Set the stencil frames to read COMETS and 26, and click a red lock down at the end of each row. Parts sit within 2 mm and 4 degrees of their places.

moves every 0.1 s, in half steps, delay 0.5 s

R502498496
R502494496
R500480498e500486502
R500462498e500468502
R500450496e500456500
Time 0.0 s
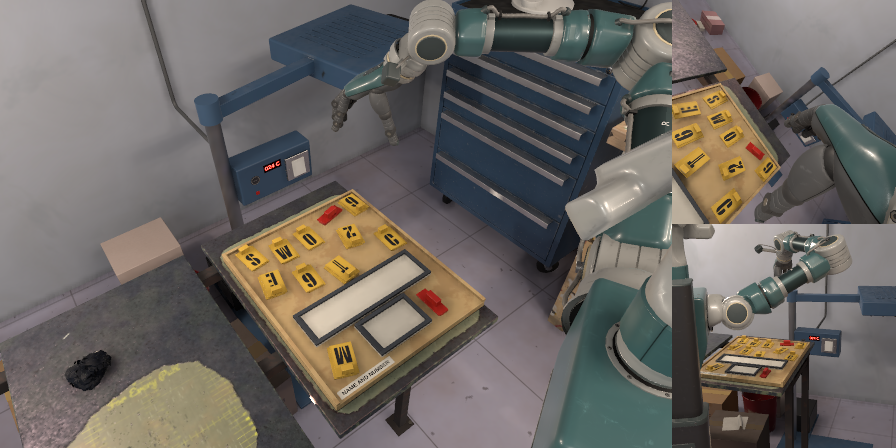C543 R508622439500600499414500550096t515488623i521606624m504606625r487607622l472604602e610576413

R502448496e500458500
R502452496e502462502
R500456498e502462502
R500462498e500462502
R500474496e502470504
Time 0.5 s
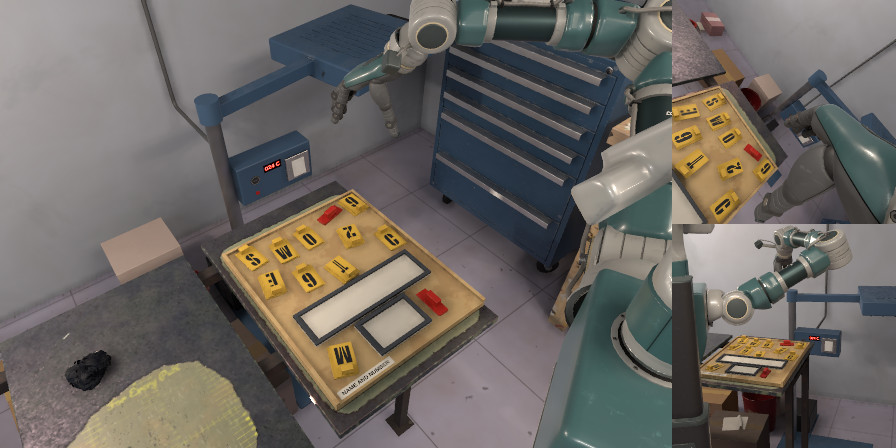C543 R508616440500600499414500550096t515488623i521606624m504606625r487607622l472604602e610572413

hold
hold
hold
hold
hold
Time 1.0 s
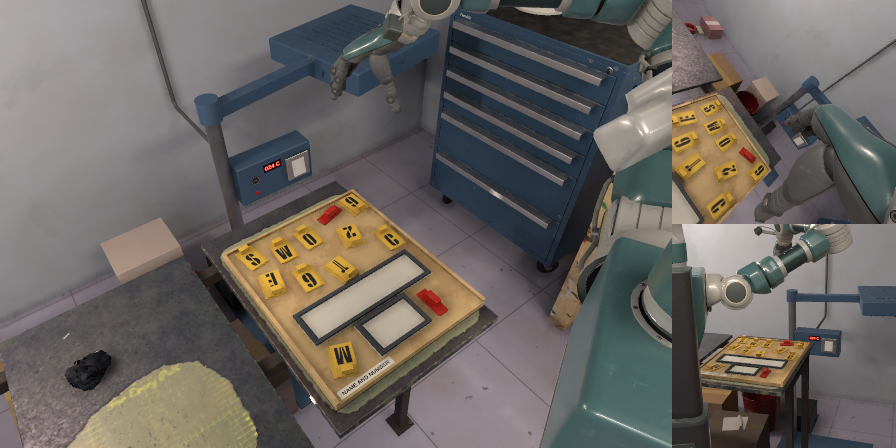C543 R508605440500600499414500550096t515488623i521606624m504606625r487607622l472604602e610560413

hold
Ri501500500r500494501l500499500
Ri502500500m501500500r500467498l502482507
Rm502500500r502439474l505451500
Rm502500500r502446453l507438474
Ri501500500r504471452l505457454
Rr502495472l503486462
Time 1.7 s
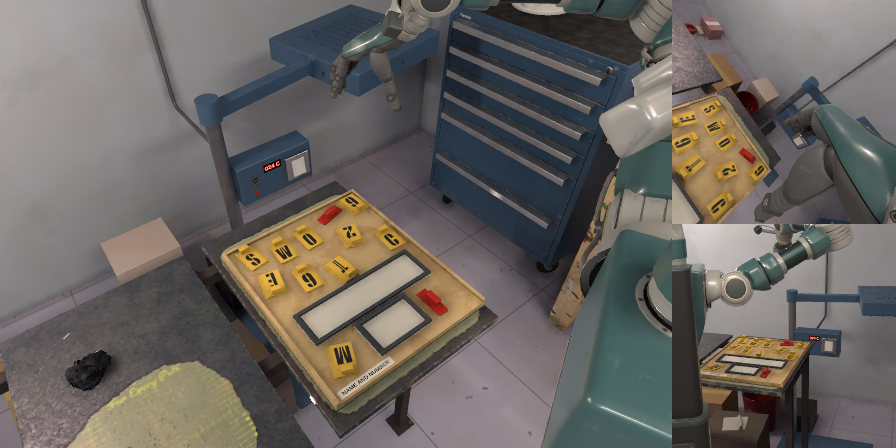C543 R508604439500600499414500550096t515488623i521606624m504606625r487607622l472604602e610558413

Rr500499489l501500481
Rr500500495l501501493
R502500498
R510504504500502500500
R525512515502506500500
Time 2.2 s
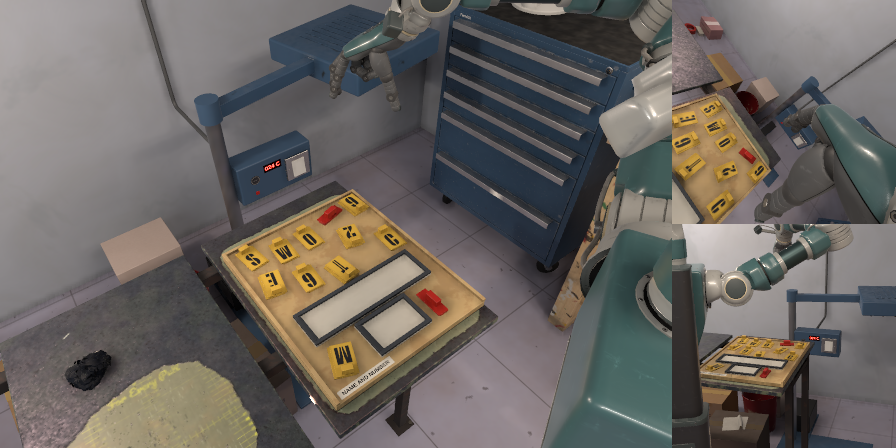C543 R508604439500600499414500550096t515488623i523606624m506606625r490541579l478539580e610558413

R539524526502510500500
R550536534500514498500
R556550537500518498500e539574512
R554562535500518498500e539594514
R545574528498516498500
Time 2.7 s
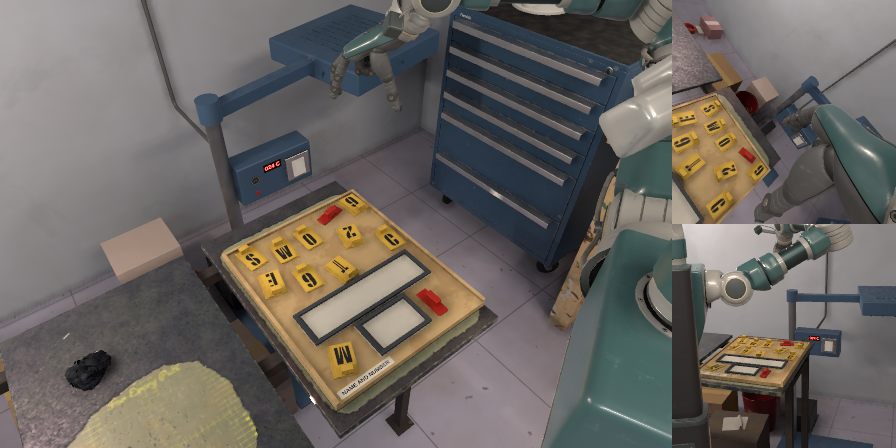C543 R508605440500600499414500551096t515488623i524605624m506606625r490540566l479539560e611559413

R531582516498514498500
R514584501498512498500e503616514
R493580488500510498500e491616510
R477570481e474606509
R463556474502502502500e468592506
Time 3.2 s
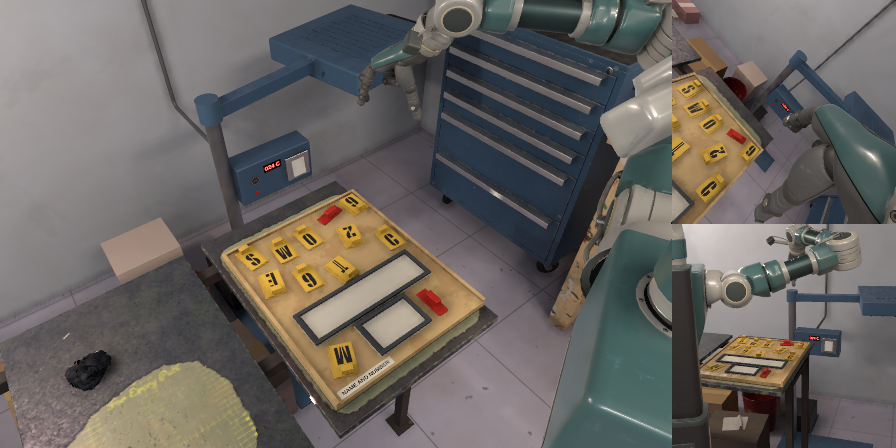C543 R521616449501600499421501562096t515488623i524605624m506606625r490540566l479539560e620575416

R458544470
R461530472502500502500
R467520476
R479510483502500502500
R490504491
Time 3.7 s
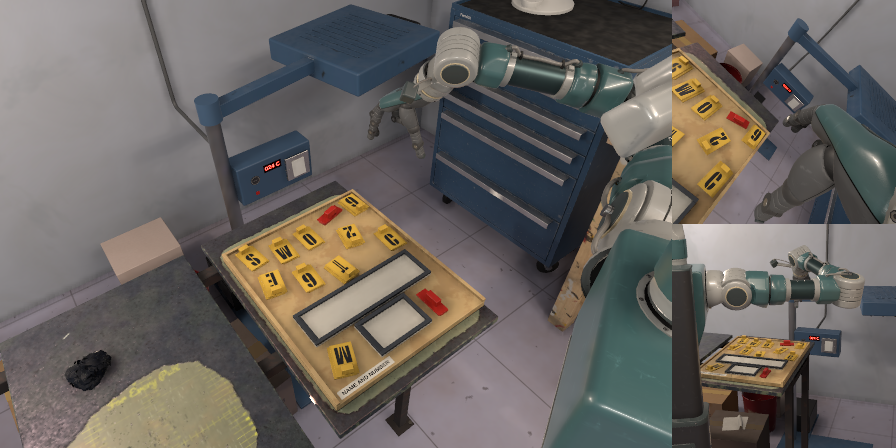C543 R523638450502600497428503569096t515488623i524605624m506606625r490540566l479539560e620604419

R498500494
hold
hold
hold
hold
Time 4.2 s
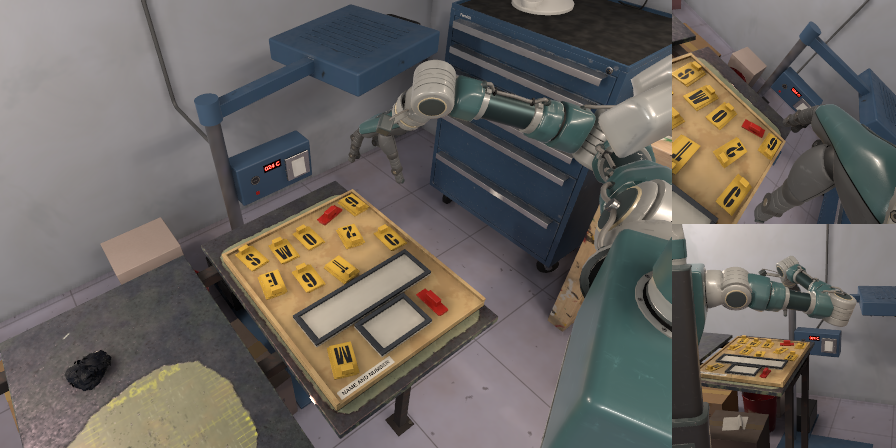C543 R513646444500600499428501569096t515488623i524605624m506606625r490540566l479539560e611619419

hold
R502496496
R502496494
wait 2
R500502498i500498501
R504516500500504500500t500506501i500491501m500494500
R506534502500508500500t500511501i500486501m500488500
R510562505502514500500t500511501i500488500m500488500
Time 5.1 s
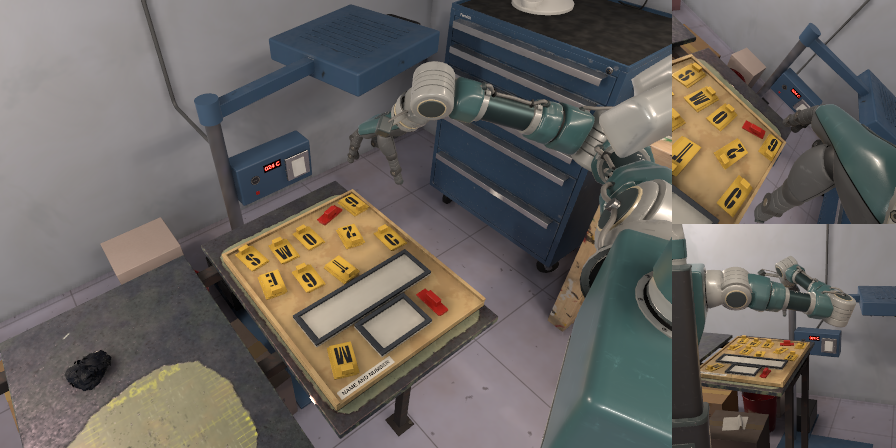C543 R513646443500600499428501569096t515488623i524605624m506606625r490540566l479539560e611619419

R514586507502518500500t500512500i500490500m500488500
R516598507500520500500t500512500i500489500m500488500
R516596509500518500500t500513500i500489500m500488500
R512590507502516500500t500513500i500489500m500488500
R510580505502514500500t500511500i500488500m500488500
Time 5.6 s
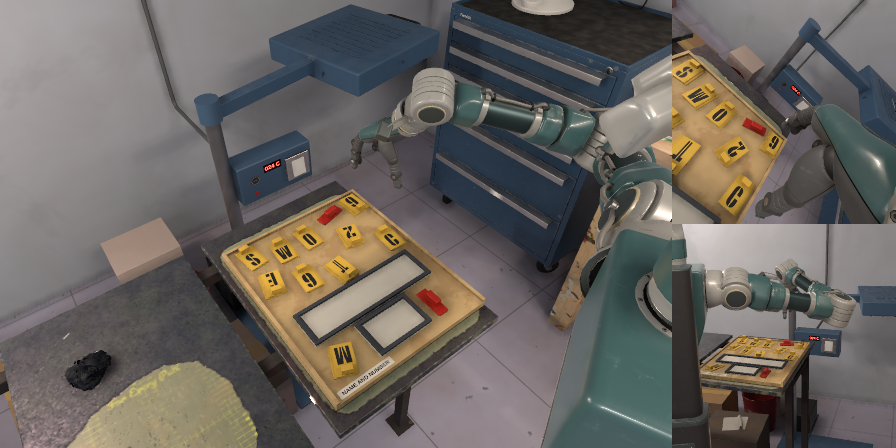C543 R514649444500600499430501571089t515494624i524596626m506600625r490540566l479539560e612620419

R506564502t500510500i500494500m500488500
R504544500500504500500t500508500i500494500m500495500
R502522498t500502500m500496500
Rt500503500
Rt500507499i500495499m500495499r500500499l500500499
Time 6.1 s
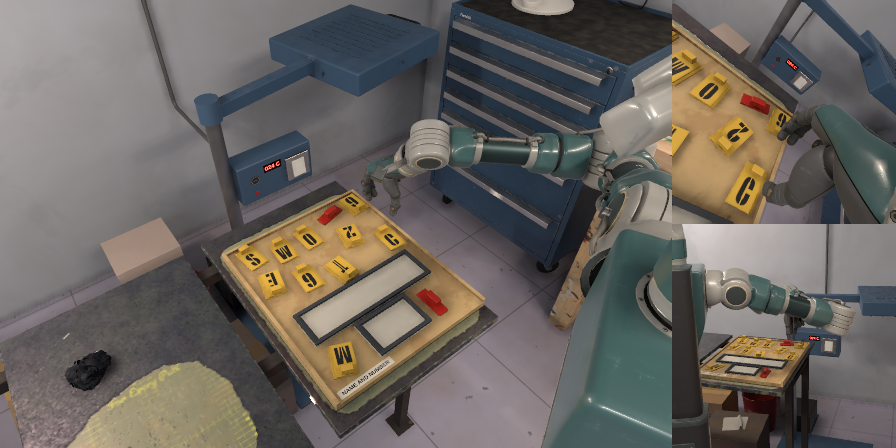C543 R517674447500600499442501582052t515513624i524579626m506581625r490540566l479539560e615627415

Rt500501500i500500499m500499500r500499500l500500499
R500500498t500501500i500497500m500498500r500500501l500499500
R502512498t500503500i500497500m500496500r500500501l500500501
R502524498t500504500m500495500
R502528498t500504500i500495500m500495500
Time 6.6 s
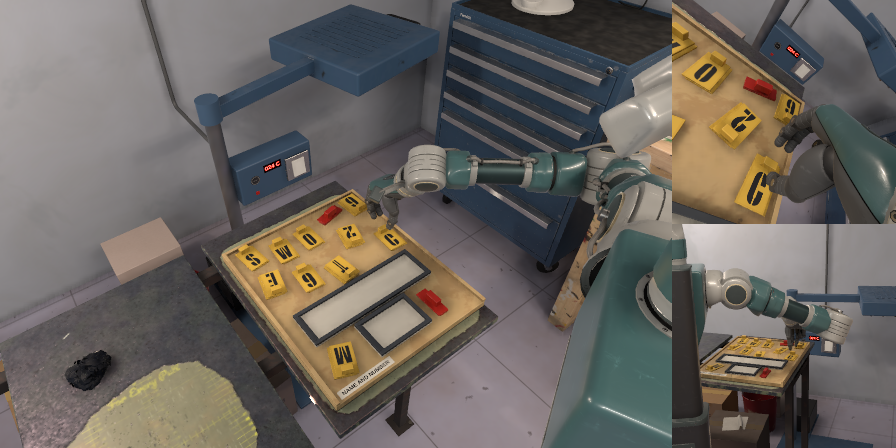C543 R518685447500600499446501584032t515523624i524569626m506570625r490540566l479539560e614632413

R500524498t500504500m500495500
R500516496t500504500i500496500m500495500
Rt500504500i500495500m500495500
R502502498t500504500i500495500m500495500
Rt500504500i500495500m500497500
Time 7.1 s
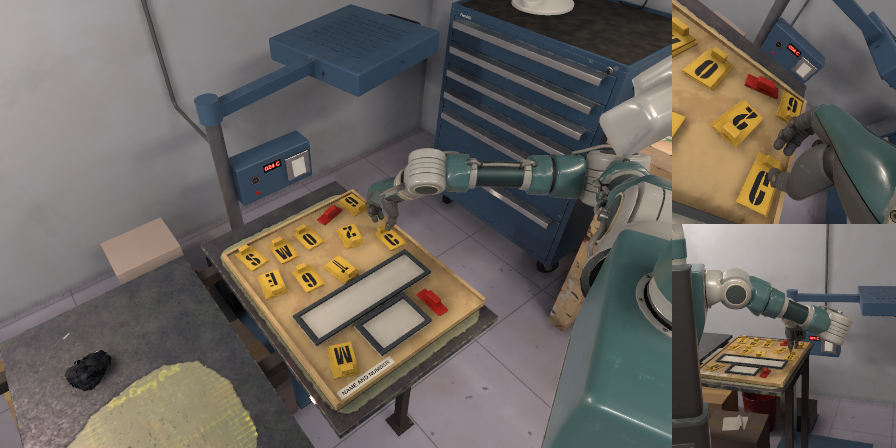C543 R519687447500600499446501584021t515528624i524564625m506564625r490540567l479539560e614633412

Rt500503499i500499499m500499499r500500499l500500499
R502498496t501509497i499496498m500496497r500500498l500500498
R502486496t501515494i498493497m500493496r500500497l501500497
R498470494t501516494i498492497m500492496r500500497
R485452479r500500497l501501497
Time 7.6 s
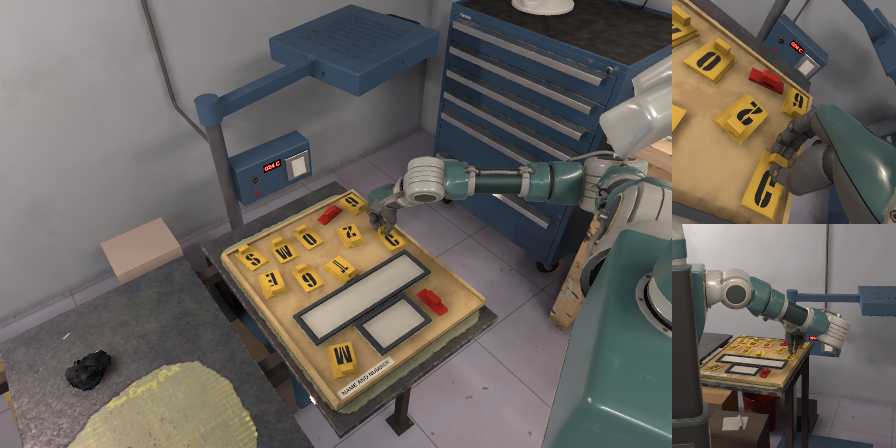C543 R518691447500600499446500584010t515533624i524558626m506558626r490540567l479539560e614635411

R470444457r500500497
R455458436498498498500r500500497l500500498
R446478425m499492497r500500497l500500498
R444494419498498498500
R444498417496498498500r500501497l500501498
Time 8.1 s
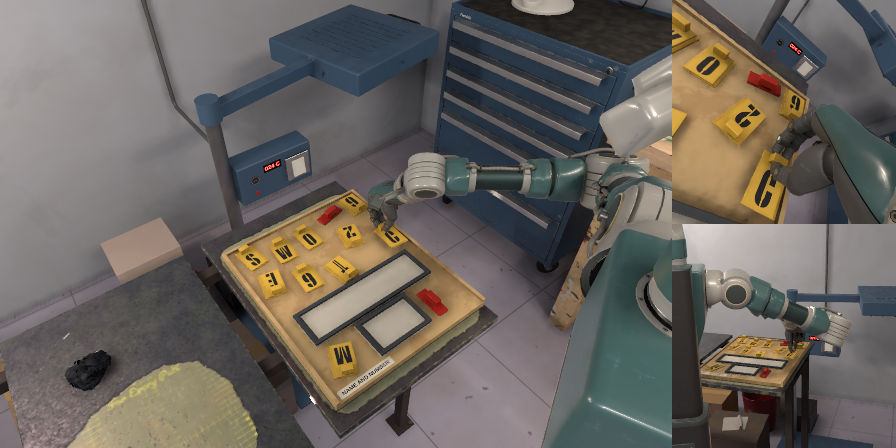C543 R518686446500600499446501584007t515535624i523557625m507557625r490540563l479539557e614634412

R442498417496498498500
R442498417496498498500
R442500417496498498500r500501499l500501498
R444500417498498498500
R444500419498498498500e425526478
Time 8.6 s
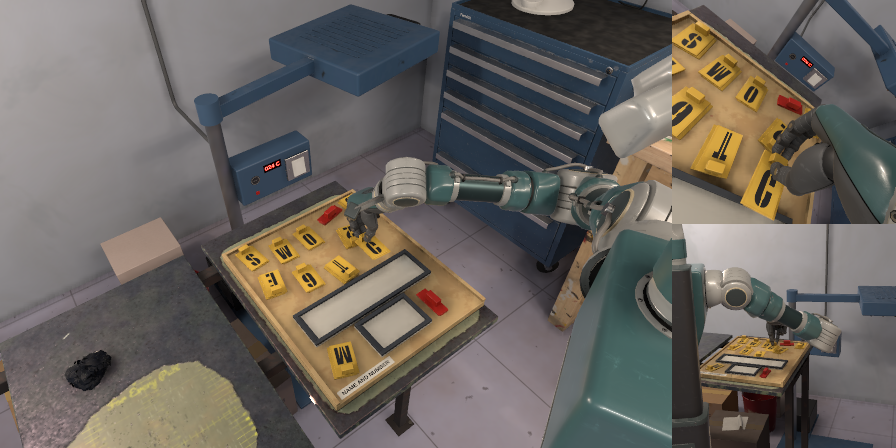C543 R504680426502600497444503583007t515535624i523557625m507557625r490540559l479540553e600644410

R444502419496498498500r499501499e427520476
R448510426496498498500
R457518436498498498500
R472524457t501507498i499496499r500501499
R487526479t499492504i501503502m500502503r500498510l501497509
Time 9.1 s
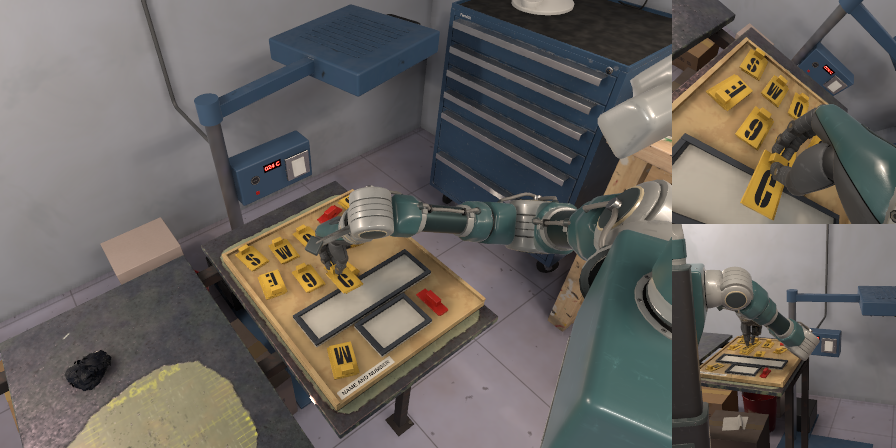C543 R490680407503600495443506582007t515535624i523557625m507557625r490542557l478542551e583653405

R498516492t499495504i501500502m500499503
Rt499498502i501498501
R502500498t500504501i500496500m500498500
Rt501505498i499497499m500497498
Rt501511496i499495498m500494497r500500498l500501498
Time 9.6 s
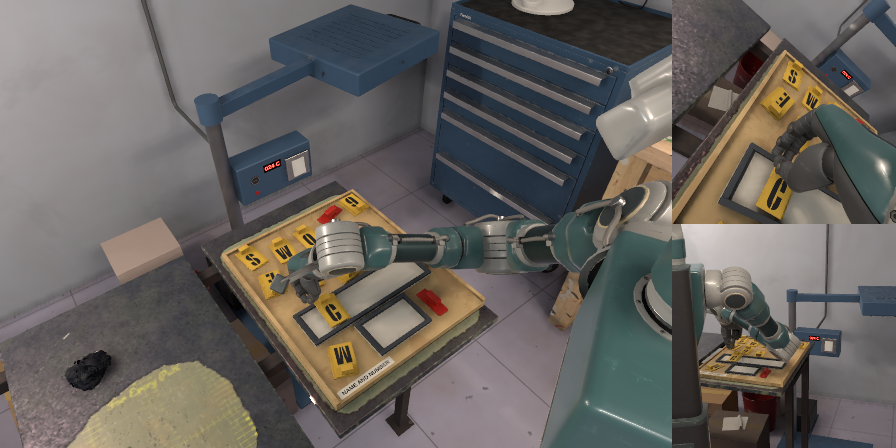C543 R479684391505600493442509581000t516544621i523553624m506551623r490542556l478542551e568658398

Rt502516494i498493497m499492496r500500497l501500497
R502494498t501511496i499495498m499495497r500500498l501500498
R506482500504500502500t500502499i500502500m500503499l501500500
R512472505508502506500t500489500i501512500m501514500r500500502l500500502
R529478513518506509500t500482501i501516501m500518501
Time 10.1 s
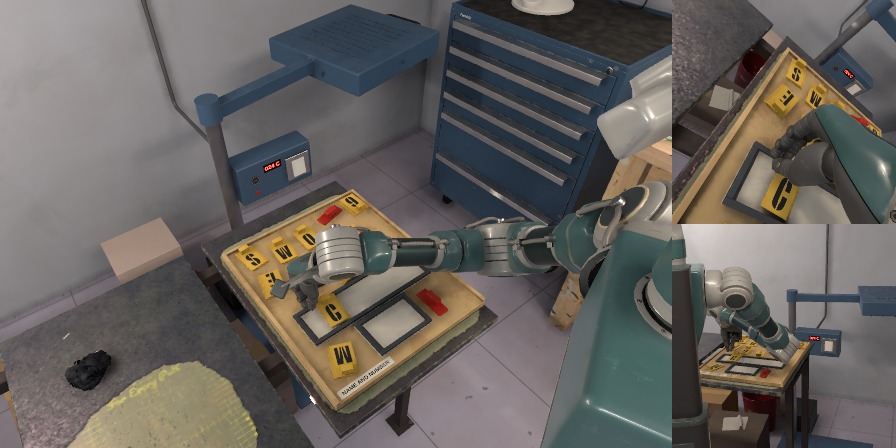C543 R479686391505600493442509581000t515542624i523551625m506550625r490540566l479539559e568659397

R539492516525508513500i500515500m500515501r500500502
R533504512521506511500l500500501
R520510507512504507500
R508508502
hold
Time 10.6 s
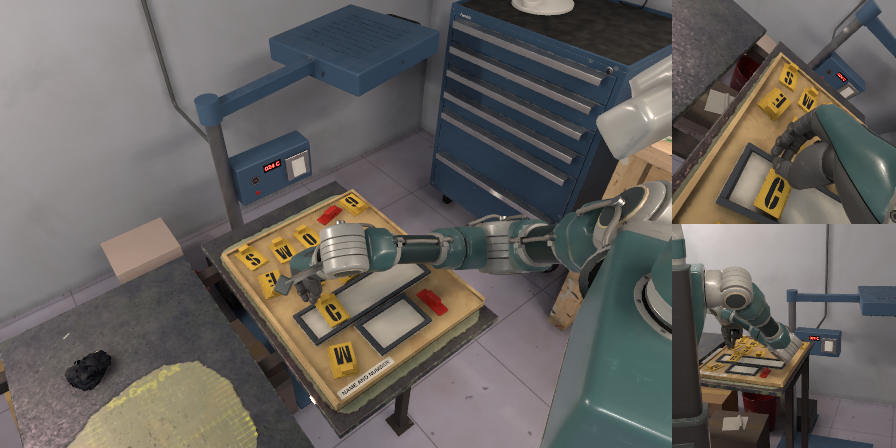C543 R480682392502600497443503582004t515538623i524557625m506558625r490540565l479539558e569659398

hold
R500510498500500502500t500503500m500498500
R500520498t500506500i500496501m500495500
R500524500t500506500m500495500
R498520500t500505500i500495500m500494500
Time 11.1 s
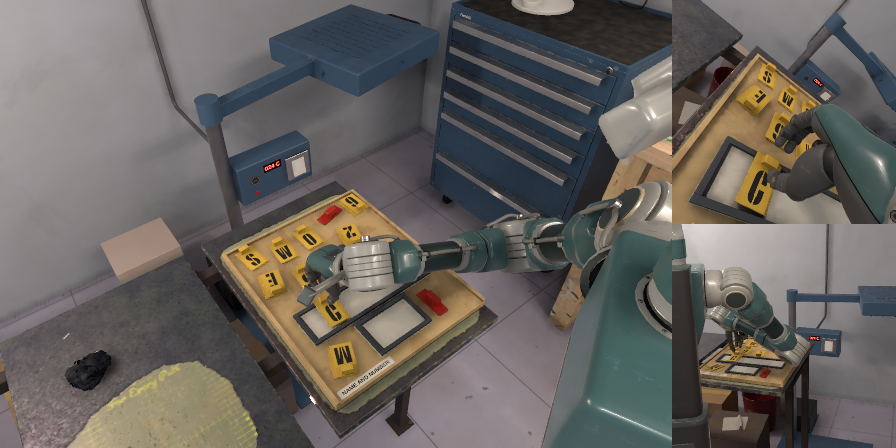C543 R486683396495599510447489584029t515525625i524569625m506569625r490540566l479539560e578659399

R498512498t500505500i500493500m500494500
R500506498t500505500i500493500m500494500
Rt500505500i500494500m500494500
Rt500505500i500493500m500499500
Rt500504499i500497499m500498499
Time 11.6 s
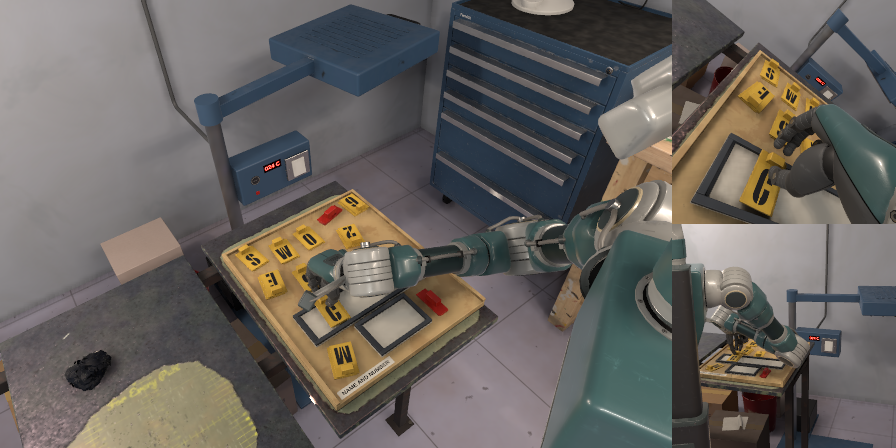C543 R486687396494599510447488584019t515531625i524566626m506564626r490540566l479539560e579660398

R500498498t501510496i499494497m500495497r500500498l500501498
R500486498t501516494i498492496m499491496r500500497l501500497
R498472496498498500500t502518493i498491497m499491496r500500497l501500497
R487458487492496494500r500500497l501501497
R475454479483494489500i498491497r500500497l501500497e448486507
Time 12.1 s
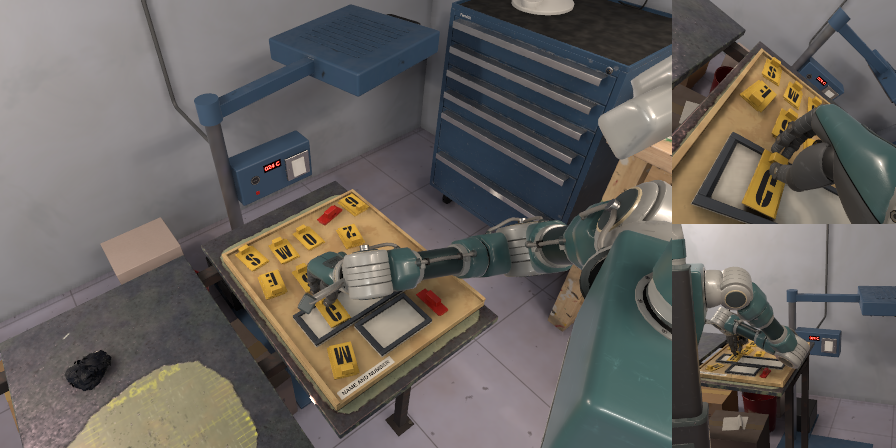C543 R486689396494599510447488584009t515535625i524558627m506559626r490540566l479539560e579660398

R467480476479494485500r500500497l500500498
R467510478479494485500r500500497l500500498
R479528483486494491500
R492528492r500501497l500501498
R500518496
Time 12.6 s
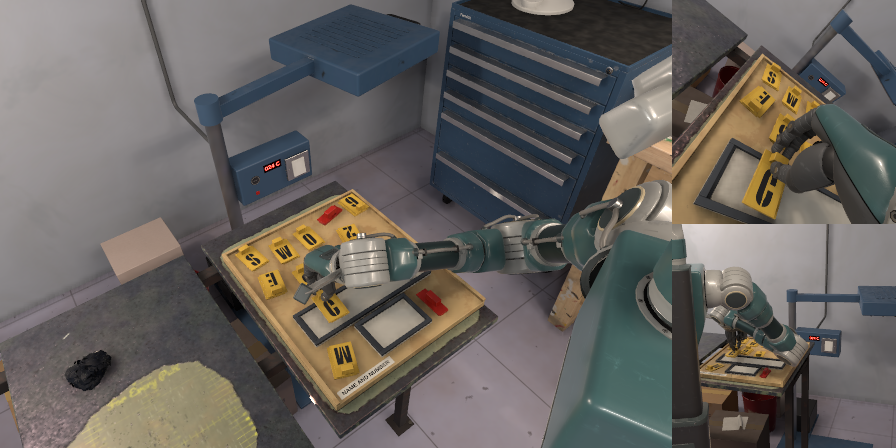C543 R484682395497600506445494583007t515536624i524558626m506558625r490540562l479540556e576659399

R502506498
Rt501517494r500501499l500501499
hold
hold
R500506496r500501499
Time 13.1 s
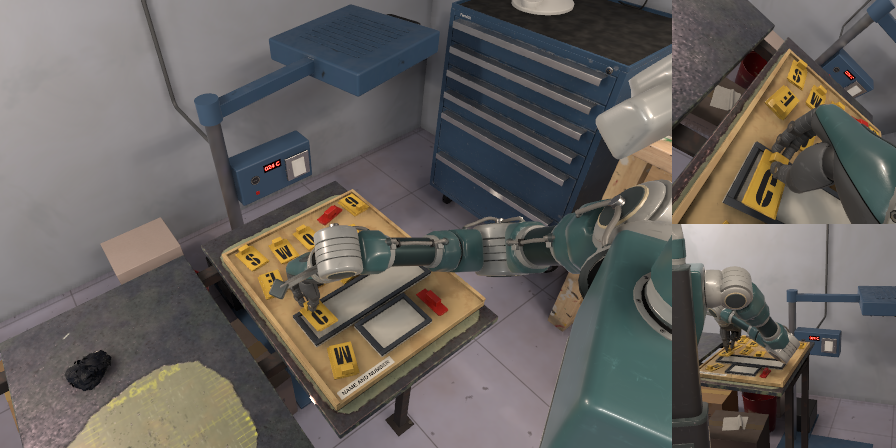C543 R479686390505600493441509581007t515536624i524558626m506558625r490541558l479540553e567659397

R498514496502498500500
R500514496
R500510498
R498506500
R498502502504500502500
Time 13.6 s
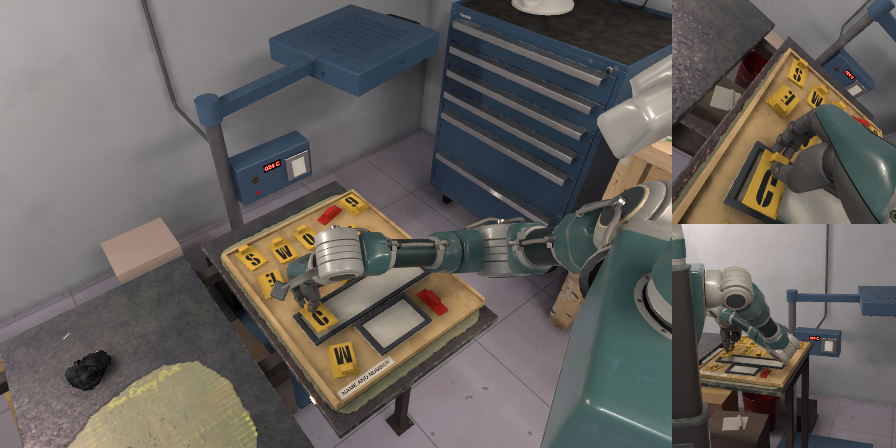C543 R479687390505600493441508581007t515536624i524558626m506558625r490542557l478541551e568659397

R498502498508500506500
R502504494510500507500
R502504492508500508500
R500504492506500504500
hold
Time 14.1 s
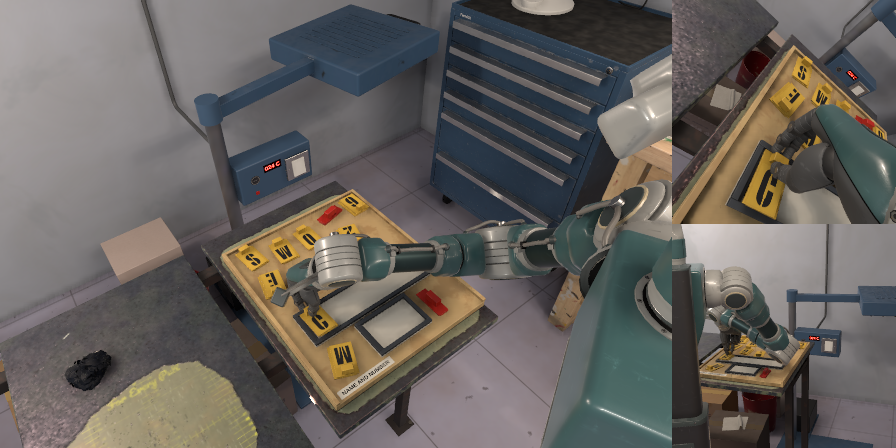C543 R478690391505600495441507580007t515536624i524558626m506558625r490542556l478541551e568660396

hold
hold
R500502498t501509497i499495498m500496498
Rt500499500i500499500m500499500
Ri500501500m500501500
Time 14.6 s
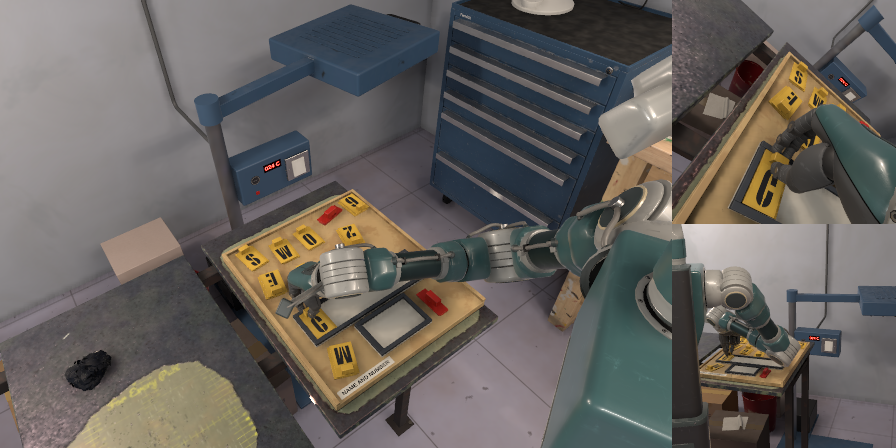C543 R478690390500600501440499580007t515536624i524558626m506558625r490542556l478541551e570661395

Rt500499500i500502500m500502500
R500500496t500499500i500503500m500503500
R500496496t500497500i500503500m500503500
R500482498t501491500i500508500m500508500r500500503l500499501
R500466506t501491500i500508500m500508500r500499504l501498505
R498460538t500494500r500497504
R494466574r500499505l500499503e506468538
R491478599r500499504l500500502
R489490607r500501503l500500502
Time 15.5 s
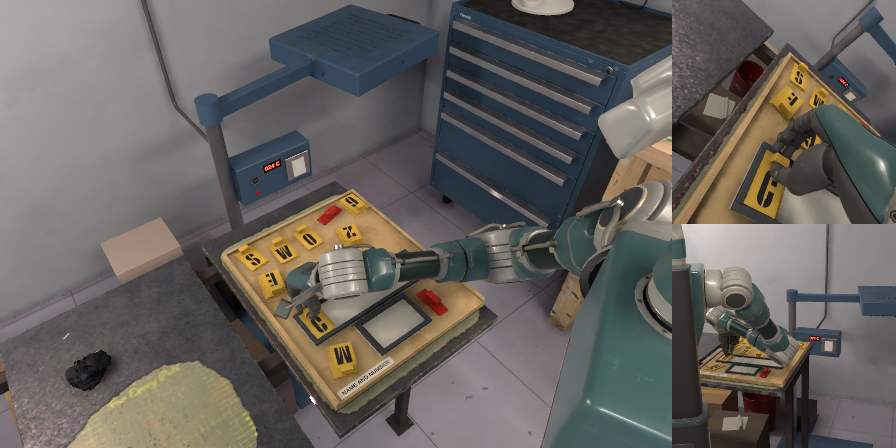C543 R478690390501600501440499580014t515532624i524561626m506562625r490542556l478541551e570661395

R489496607r500500502
R489498607498500502500r500500502l500500502
R489498607
R491498605
R491502599l501500501
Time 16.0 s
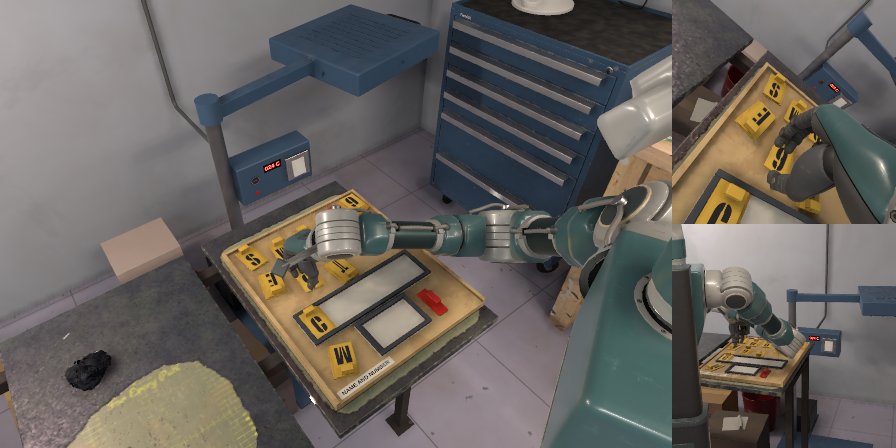C543 R475682410501600501440500580029t515524624i524569626m506569625r490540564l478539557e570654403

R492506588
R495512564
R496514538
R499510514
hold
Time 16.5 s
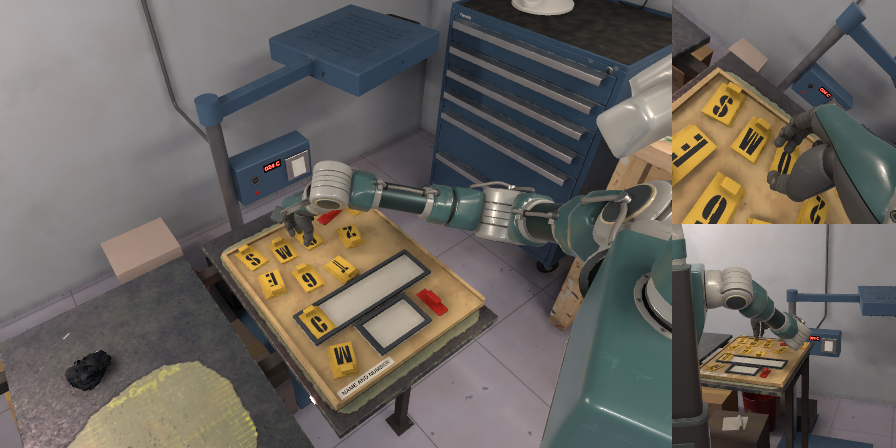C543 R473683436500600500440500580029t515524624i524569626m506569625r490540566l478539559e570648408

R502500496500498500500
hold
hold
R500510498502502500500t500503500i500496500m500497500
R502520498t500505500i500493500m500495500e500500500
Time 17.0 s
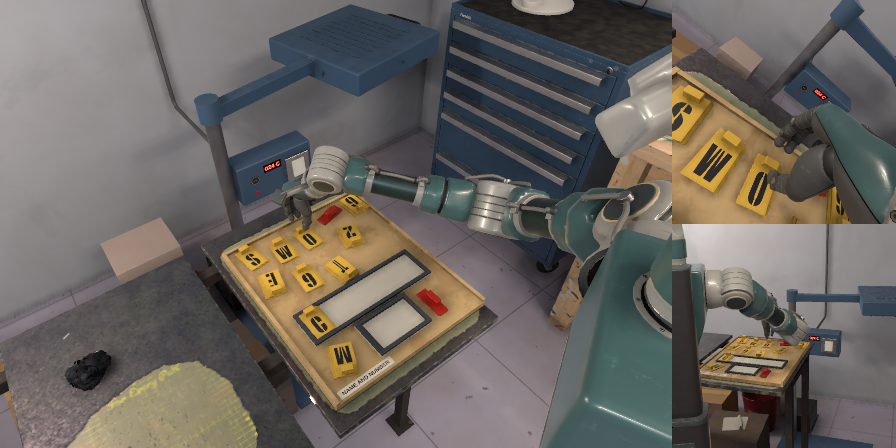C543 R471686449500600500440500580029t515524624i524569626m506569625r490540566l479539560e567646409

R502524498t500505500m500495500
R502518498t500505500i500493500m500495500
R500514496t500504500i500493500m500495500
R500506496t500504500i500493500m500495500
Rt500505500i500493499m500495500
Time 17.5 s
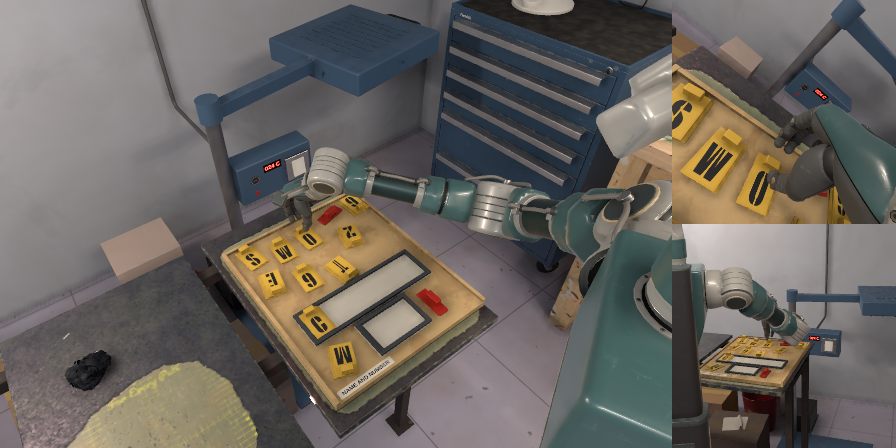C543 R471687449500600500440500580026t515526624i524567626m506567625r490540566l479539560e567646409

R502500498t500505500i500498499m500495500
Rt500500499m500494500
R502496498t500505499i499495499m500498499
R502482498t501512496i498492498m500496497r500500498l500500498
R502464492t502519494i498490497m500494496r500500497
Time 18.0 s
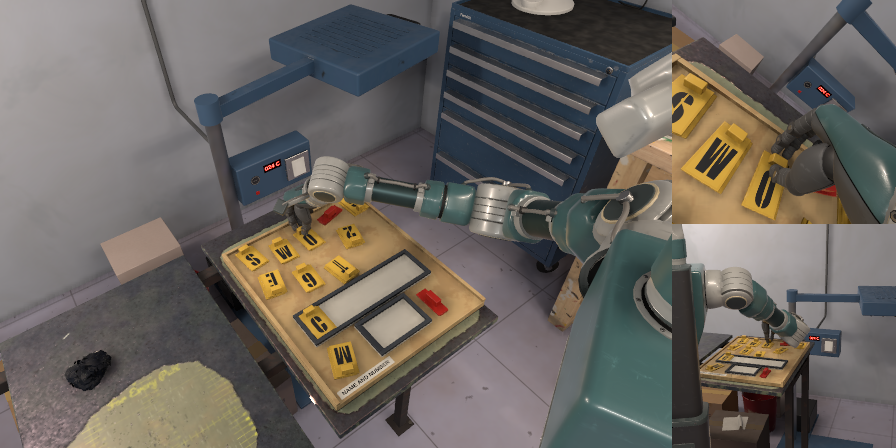C543 R471691449500600500440500580011t515532625i524557626m506559626r490540566l479539560e567647408

R508448466500500500500t502520493i498490496m500493496l500500497
R519446437498500498500r500500497
R528462413496500496500m499492496r500500497l501501498
R531482398496500496500l501501498
R531496394496502496500r499500497l500501498
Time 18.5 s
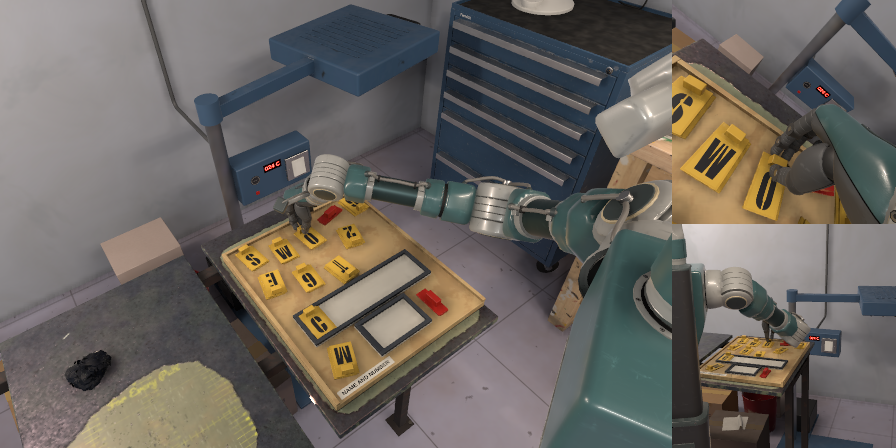C543 R471688449500600500440500580007t515533625i524555626m506557625r491540564l479539558e568646409

R531500392496502496500
R531500392496500496500t503519494r500501497l500500498
R531502392496500496500e509518486
R529510400496500496500r500501498l500501498
R526518413496502496500
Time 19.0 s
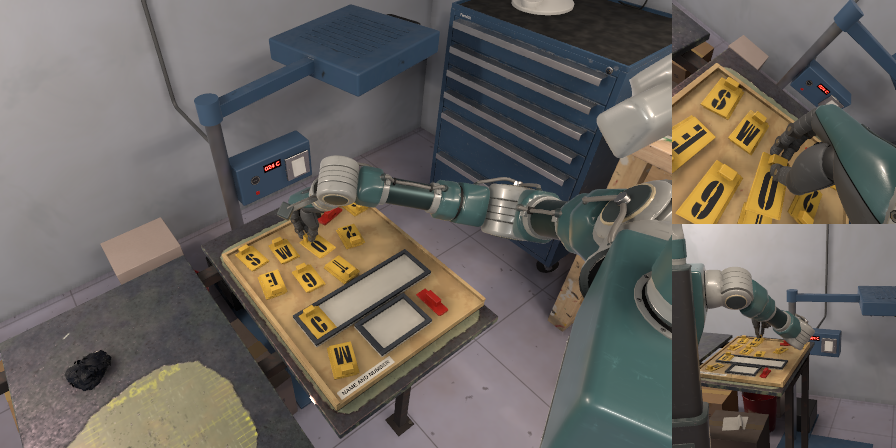C543 R477680429502600498441502580007t514534624i525554626m506557625r491540561l479540555e573647409

R517528441
R509530470498500498500r500501499l500501499
R503520488
hold
hold
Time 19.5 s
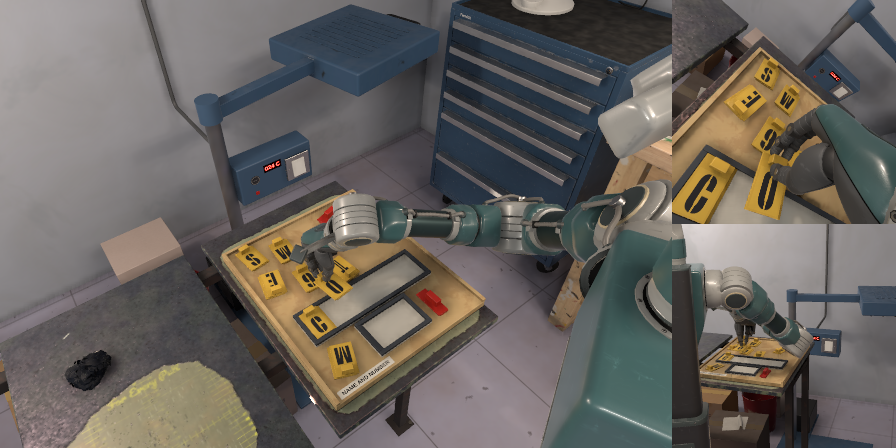C543 R486681403504600495441507581007t515534625i525555626m506557625r490541557l478541552e576653405

hold
R498506500496512500500
R498514502494520502500
R498516500496516502500
R500510498
R498506500502500502500
